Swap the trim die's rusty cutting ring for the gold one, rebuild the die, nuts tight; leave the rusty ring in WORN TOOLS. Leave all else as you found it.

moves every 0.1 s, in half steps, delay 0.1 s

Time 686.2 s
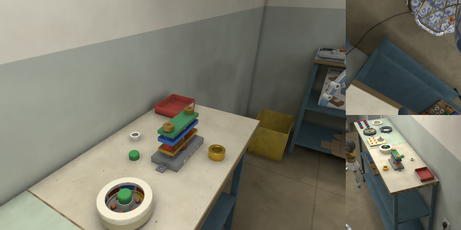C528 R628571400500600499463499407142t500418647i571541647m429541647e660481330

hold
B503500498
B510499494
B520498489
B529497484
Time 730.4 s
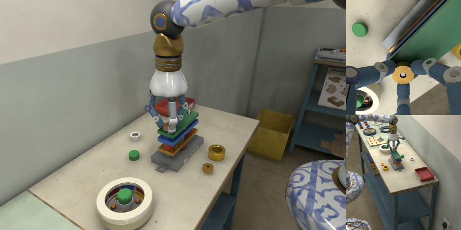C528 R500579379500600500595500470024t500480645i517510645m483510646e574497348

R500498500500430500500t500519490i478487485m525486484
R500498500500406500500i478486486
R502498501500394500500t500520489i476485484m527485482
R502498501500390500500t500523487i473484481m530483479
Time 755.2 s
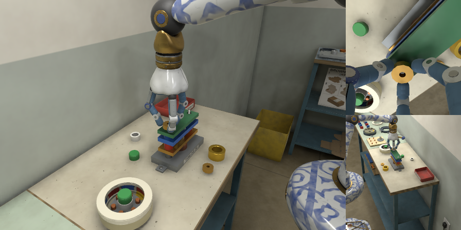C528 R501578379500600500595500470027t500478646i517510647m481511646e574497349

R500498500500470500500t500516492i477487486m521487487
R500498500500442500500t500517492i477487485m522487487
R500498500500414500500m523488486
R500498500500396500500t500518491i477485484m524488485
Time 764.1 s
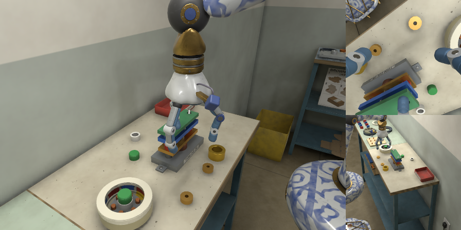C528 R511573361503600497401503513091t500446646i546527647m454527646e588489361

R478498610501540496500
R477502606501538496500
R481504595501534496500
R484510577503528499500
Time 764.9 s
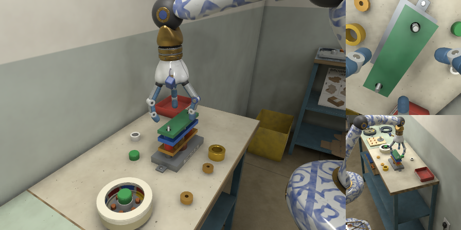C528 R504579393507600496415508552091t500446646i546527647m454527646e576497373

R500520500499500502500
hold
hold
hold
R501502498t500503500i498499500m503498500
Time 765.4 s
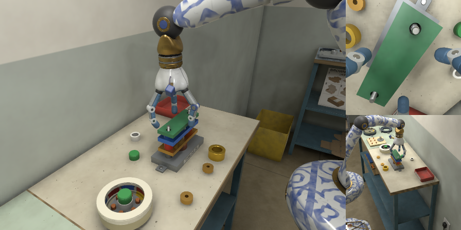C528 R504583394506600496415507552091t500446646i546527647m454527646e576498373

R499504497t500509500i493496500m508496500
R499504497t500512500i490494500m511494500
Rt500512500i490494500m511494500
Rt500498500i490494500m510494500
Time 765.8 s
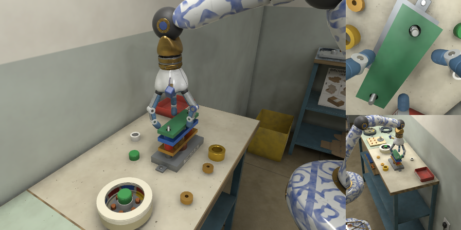C528 R504583393506600496415507552078t500452647i541523647m460523646e575498373

Ri489494500m510494500
R497500501i489494500m510494500
Ri489494500m510494500
Ri489494500m510494500
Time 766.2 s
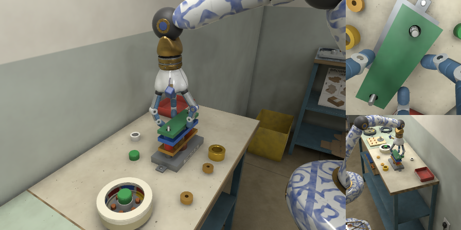C528 R504583393506600496415507552060t500450647i528516647m472516646e575498373

Rt500506499i495497498m504497498
Rt500521496i481489489m519489489
Rt500536490i469481476m531482477
Rt500542484i466477469m535477470
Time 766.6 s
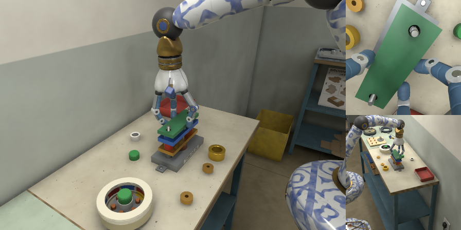C528 R504584393506600496415507552044t500453646i517512645m482512644e575498373

Rt500541485i475479476m525480476
Rt500543484i476479478m524479478
hold
hold
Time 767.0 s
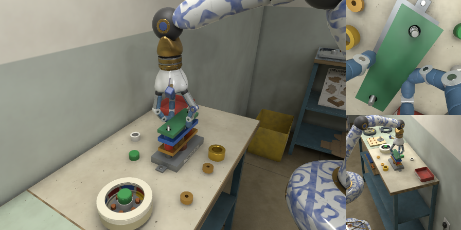C528 R504584393506600496415507552031t500454646i506510639m494511639e575498373

hold
R500498500499500496500
R500494500496500492500
R499490502
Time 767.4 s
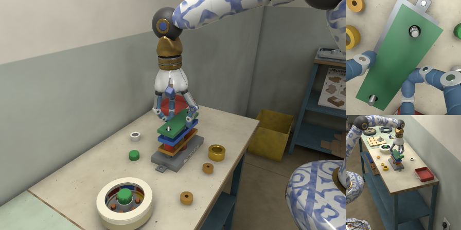C528 R504583393507600496415508552031t500454646i506511640m494511640e575499373

R500484500499500497500i476478476m524478476
R501472498
R500464500
R500464500
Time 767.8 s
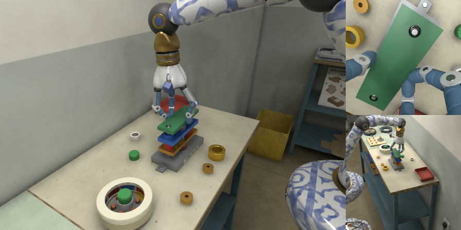C528 R504580393510599494415511552031t500454646i506511640m494511640e574499373

R500474500
R500486500
hold
R502498501
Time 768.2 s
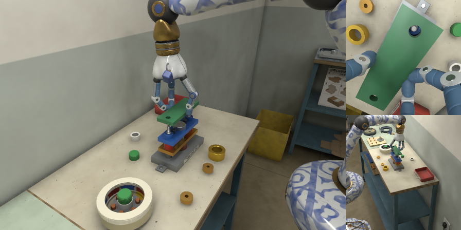C528 R504574393510599494415511552031t500454646i506511640m494511640e575499373

hold
R502498501
R514500509
R530500518
R550498528
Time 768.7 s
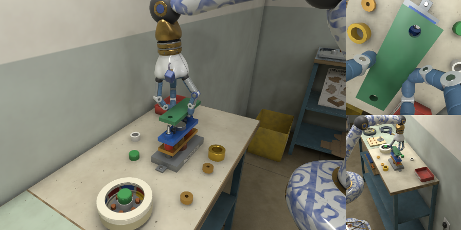C528 R506575394510599494415511552031t500454646i506511640m494511640e576498373

R566500538
R580500546498502499500
R590500554
R594502555
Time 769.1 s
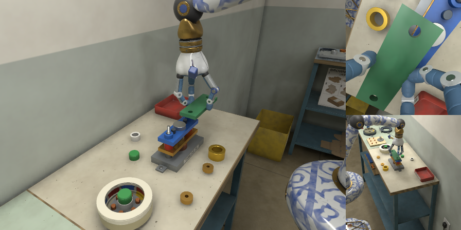C528 R521575403509599494416511552031t500454646i506511640m494511640e585493374

R592506554
R582520547
R567536540
R551558531
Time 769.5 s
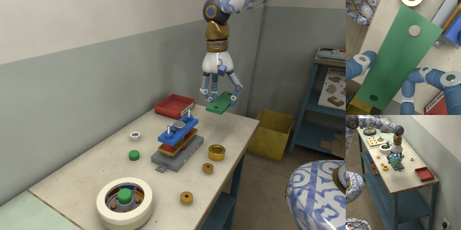C528 R539579414509599493416511552031t500454646i506511640m494511640e595488374

R537576522
R525586514
R516584509
R511570506
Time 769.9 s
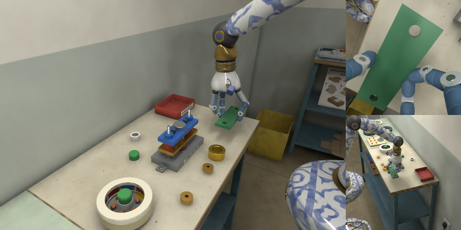C528 R546596419510599493416512553031t500454646i506511640m494511640e595490378

R507552504
R503538503
R502526501
R501514498
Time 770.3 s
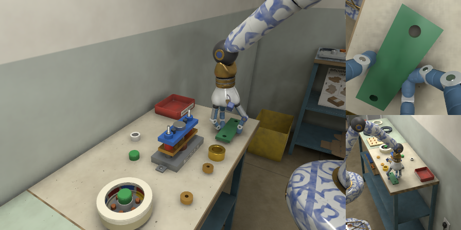C528 R548607420510599494416512553031t500454646i506511640m495511640e590493382

hold
R500500500
hold
Rt500542484i476479476m524480476
Rt500532491i487486489m512486489
Rt500510499i515502504m485502504
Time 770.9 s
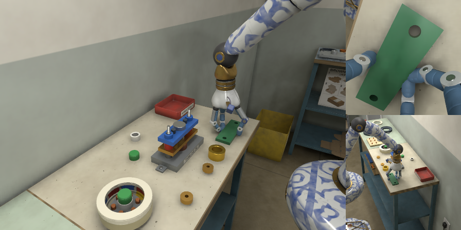C528 R548608420509599494416511553031t500454646i506511640m494511640e590493383

Rt500494500i537515506m463515506
R500498500t500491501i543517506m457517506
R500498500t500490500i544518503m456518503
R500500500t500495500i537516499m464515499
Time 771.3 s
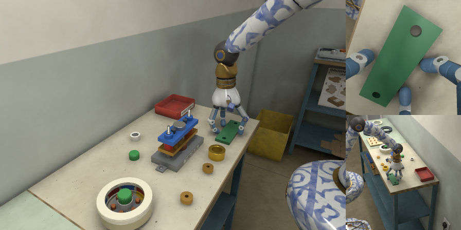C528 R548606420509599494416511553070t500448647i532521645m467521645e590493382

R500498500t500499500i529512497m473512497
R500494500t500501500i518508497
R498486499i499500501m506497502
R500484500t500501500i486494503m515493503
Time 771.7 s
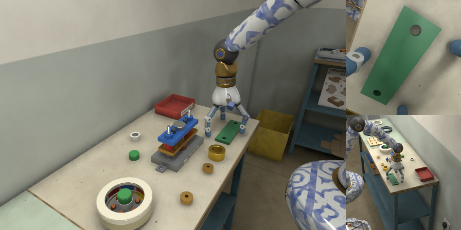C528 R548605420509599494416511553117t500445647i564534643m436535643e591492382

R500490500i484493503m515493503
Rm509496501
Ri494498501
hold
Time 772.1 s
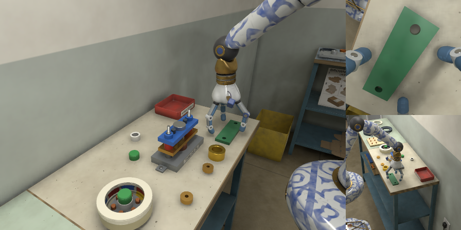C528 R548603420510599494416511553094t500446647i549528646m452527647e591492381

Rm501500500
R500496500
R503480499
R505460497
R503438497
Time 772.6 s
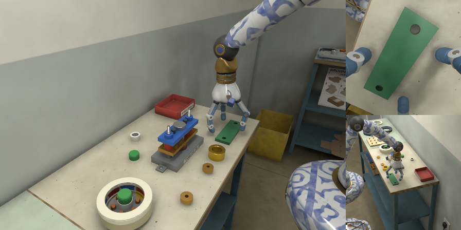C528 R548601420510599494416511553093t500446647i547527647m453527647e592491380

R497420495
R480414483502500501500
R462416469
R444430457499500502500
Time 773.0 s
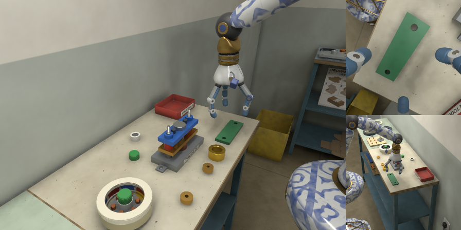C528 R546585418509599495416510553093t500446647i547527647m453527647e598487375

R429446452499500502500
R415468450
R406488451
R404498453501500503500
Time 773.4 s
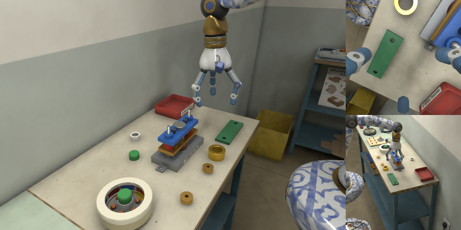C528 R532573408508600495416510553093t500446647i547527647m453527647e595488372

R406500453
R411500455
R422504461501500504500
R446518472
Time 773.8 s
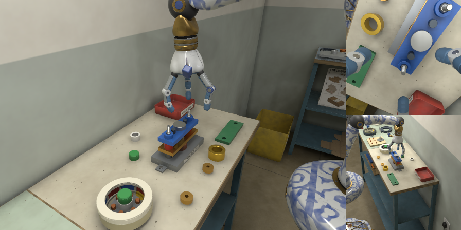C528 R512573397508600496416509553093t500446647i547527647m453527647e582494373

R469536484
R485554493
R496564499
R500554500
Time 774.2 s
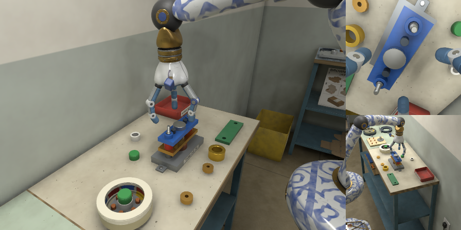C528 R504580393507600496416508553093t500446647i547527647m453527647e576498373

R502540501
R500520500
hold
hold
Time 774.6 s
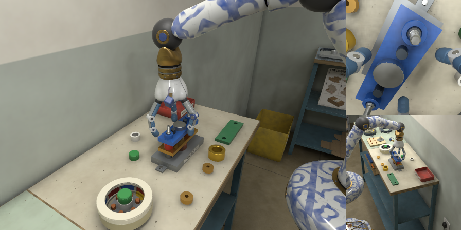C528 R504589393506600496416507553093t500446647i547527647m453527647e574500374

hold
R502500501t500505500i496497500m505497500
Rt500510500i491494500m510494500
Rt500511500i490494500m510494500
Ri490494500m510494500
Rt500498500i489494500m510494500
